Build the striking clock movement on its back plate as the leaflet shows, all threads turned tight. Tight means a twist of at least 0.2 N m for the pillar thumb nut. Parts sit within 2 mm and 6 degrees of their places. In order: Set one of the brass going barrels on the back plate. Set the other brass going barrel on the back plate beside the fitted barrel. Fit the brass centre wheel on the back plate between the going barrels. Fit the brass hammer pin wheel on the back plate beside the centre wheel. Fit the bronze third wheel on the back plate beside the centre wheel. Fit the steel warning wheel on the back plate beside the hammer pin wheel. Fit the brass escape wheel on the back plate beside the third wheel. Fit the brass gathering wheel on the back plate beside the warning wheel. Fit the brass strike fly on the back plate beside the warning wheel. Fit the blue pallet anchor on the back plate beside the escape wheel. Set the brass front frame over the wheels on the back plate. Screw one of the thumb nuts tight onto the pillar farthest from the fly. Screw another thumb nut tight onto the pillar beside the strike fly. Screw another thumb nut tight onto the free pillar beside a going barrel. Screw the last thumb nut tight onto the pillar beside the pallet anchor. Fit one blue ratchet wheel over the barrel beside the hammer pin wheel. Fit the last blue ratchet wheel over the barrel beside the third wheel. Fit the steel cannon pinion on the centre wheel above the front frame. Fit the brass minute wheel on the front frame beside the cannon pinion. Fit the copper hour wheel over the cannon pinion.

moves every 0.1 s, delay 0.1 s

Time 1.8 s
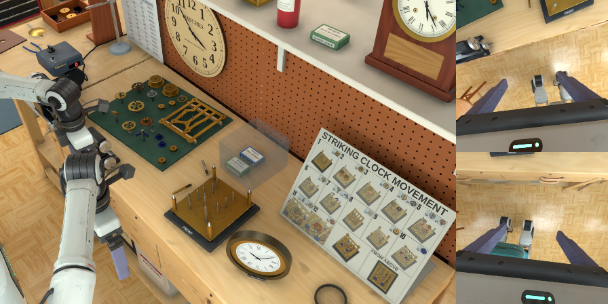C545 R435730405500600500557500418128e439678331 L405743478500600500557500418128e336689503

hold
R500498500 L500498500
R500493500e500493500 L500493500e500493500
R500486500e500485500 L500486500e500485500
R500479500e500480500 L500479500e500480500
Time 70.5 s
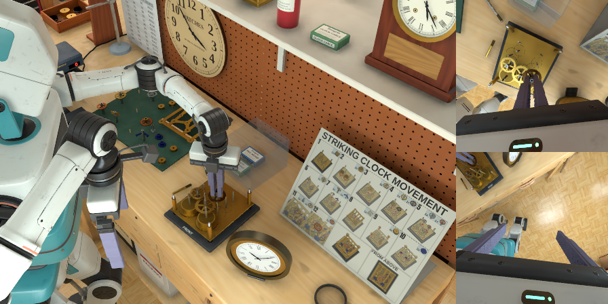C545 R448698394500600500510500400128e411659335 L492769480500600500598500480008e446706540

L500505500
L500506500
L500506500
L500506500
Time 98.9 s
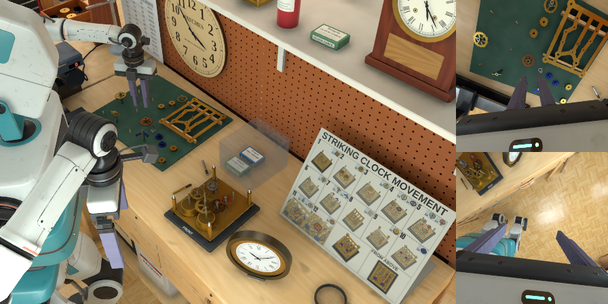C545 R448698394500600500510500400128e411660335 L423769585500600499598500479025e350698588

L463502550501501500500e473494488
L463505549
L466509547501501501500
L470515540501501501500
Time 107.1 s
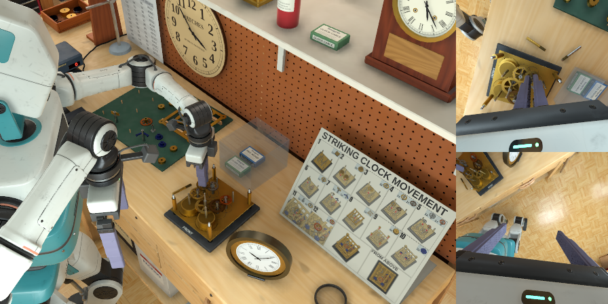C545 R448698394500600500510500400128e411660335 L481777499500600500525500597008e435717558

L499505500
hold
hold
L499500500500500501510
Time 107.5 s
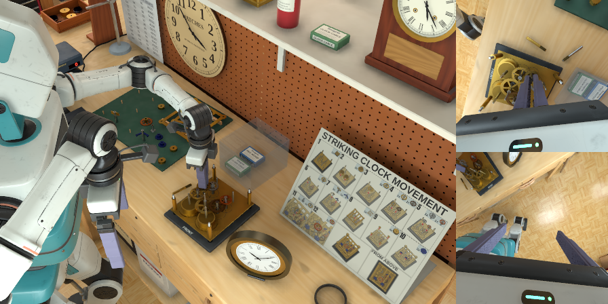C545 R448698394500600500510500400128e411660335 L481779499500600500525500597008e435718558

L499501500500500501507
hold
hold
hold
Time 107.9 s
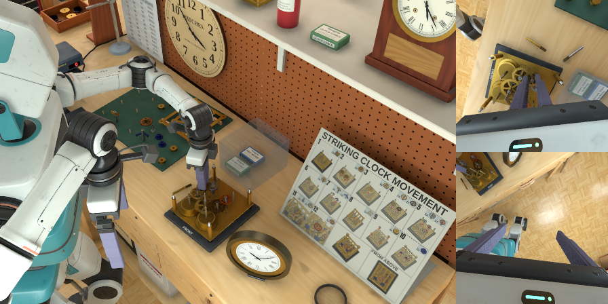C545 R448698394500600500510500400128e411660335 L481780499500600500525500597018e435718558

hold
hold
hold
L500489500
L498479503500500499510
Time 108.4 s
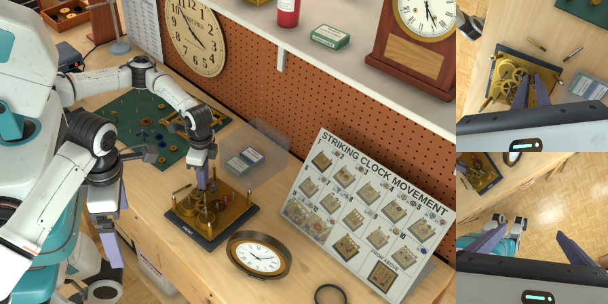C545 R448698394500600500510500400128e411660335 L481780499499600500525500597015e435718558

L488477514
L477482526
L468489537500500501500
L462495543500501501500
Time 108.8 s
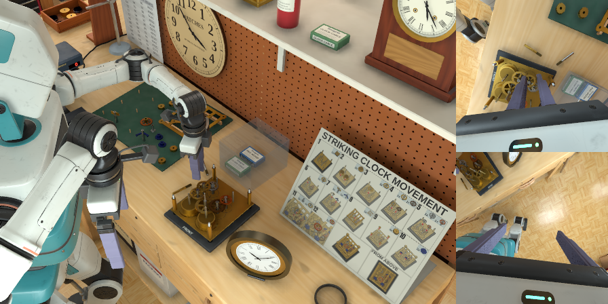C545 R448698394500600500510500400128e411660335 L476771505501600500525500597025e431714564

L459499545500502501500
L459501546500502501500
L459501546500502501500
L458501546500502501500
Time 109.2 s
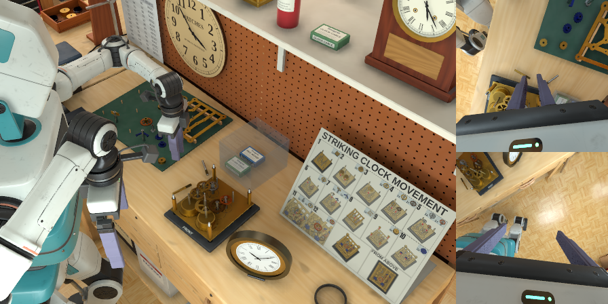C545 R448698394500600500510500400128e411660335 L459770524501600500527500596025e411713581

L459500546501502501500
L459500545500502501500
L459500545500502501500
L459500546500503501500
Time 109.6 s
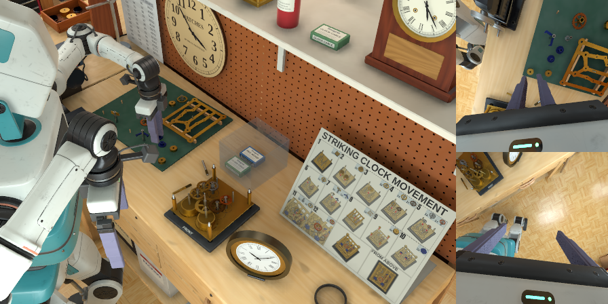C545 R448698394500600500510500400128e411660335 L441770543501600500530500595025e382707591

L460500546
L459500545501502501500e436483488
L459500545501502501500
L460502545500502500500
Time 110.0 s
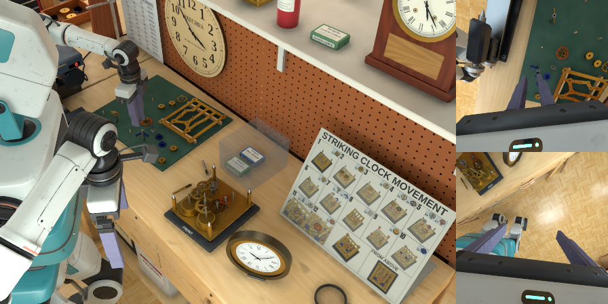C545 R448698394500600500510500400128e411660335 L423770563500600500533500594025e352699588

L460505545500502501500
L462508544501502501500
L467514537501502501500e474496483
L474518529
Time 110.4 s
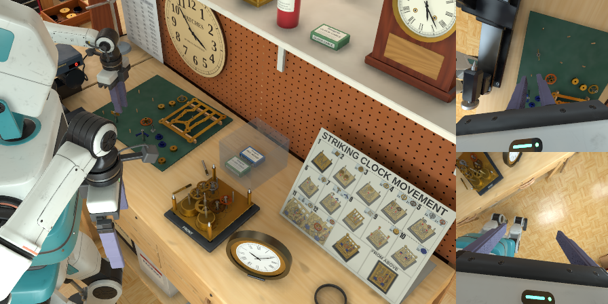C545 R448698394500600500510500400128e411660335 L406772583500600500536500593025e332693579

L484520518500501500500
L492518509
L497511503
L500504500
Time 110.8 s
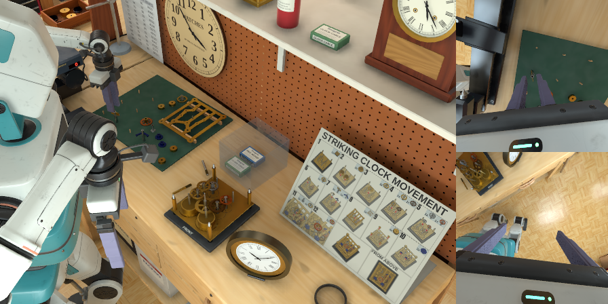C545 R448698394500600500510500400128e411660335 L398780591500600499538501593025e327693575

hold
hold
L500504500500501500500
L500509500
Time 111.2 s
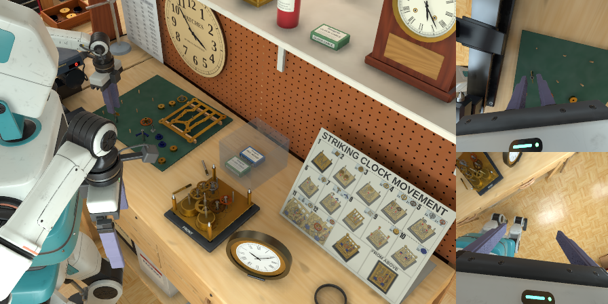C545 R448698394500600500510500400128e411660335 L398781591500600500538500593025e328693576

L500510500500501500500
L501508500
L500504500
hold
